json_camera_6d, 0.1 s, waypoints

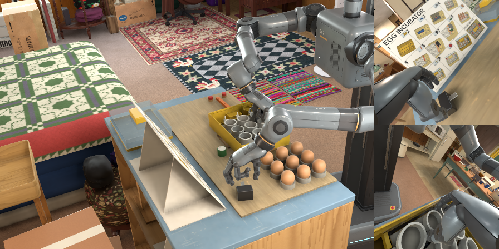R 299 -12 1635, 9 85 51, 78 26 -57, 29, tips 17 14 124, 26 73 125, 6 45 63, -14 42 57. L 177 166 1323, 8 86 51, 99 -13 6, 60, tips 17 -9 124, 27 -85 125, 6 -85 124, -13 -40 67. Base. Camera 1704, -9 -85 -51
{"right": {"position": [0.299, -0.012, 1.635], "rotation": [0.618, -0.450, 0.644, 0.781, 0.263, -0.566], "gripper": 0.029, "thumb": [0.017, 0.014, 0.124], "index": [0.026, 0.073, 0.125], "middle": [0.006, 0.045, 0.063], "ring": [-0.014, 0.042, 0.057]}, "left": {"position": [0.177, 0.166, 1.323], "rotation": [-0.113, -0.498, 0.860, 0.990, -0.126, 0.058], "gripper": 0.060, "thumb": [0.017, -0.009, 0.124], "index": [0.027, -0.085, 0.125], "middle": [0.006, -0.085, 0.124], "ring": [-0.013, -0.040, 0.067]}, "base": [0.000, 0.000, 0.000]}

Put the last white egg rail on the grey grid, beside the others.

{"right": {"position": [0.299, -0.011, 1.636], "rotation": [0.625, -0.456, 0.634, 0.775, 0.265, -0.573], "gripper": 0.015, "thumb": [0.017, 0.013, 0.124], "index": [0.026, 0.074, 0.125], "middle": [0.006, 0.044, 0.064], "ring": [-0.013, 0.041, 0.058]}, "left": {"position": [0.177, 0.167, 1.324], "rotation": [-0.113, -0.502, 0.858, 0.990, -0.131, 0.054], "gripper": 0.061, "thumb": [0.017, -0.008, 0.124], "index": [0.027, -0.085, 0.125], "middle": [0.006, -0.086, 0.125], "ring": [-0.013, -0.041, 0.065]}, "base": [0.000, 0.000, 0.000]}
